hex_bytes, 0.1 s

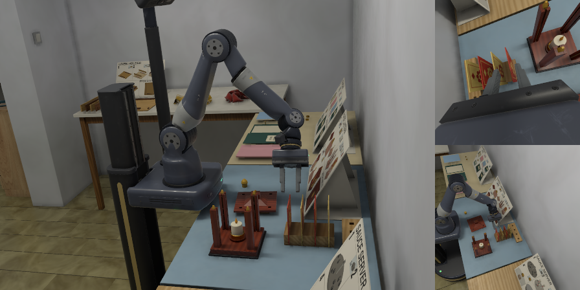R 167 611 1251, -14 78 -61, -97 2 24, 34. Base. Camera 777, -3 34 94, 100 10 0

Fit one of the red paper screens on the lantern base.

8298178778067E7805D4E800800800
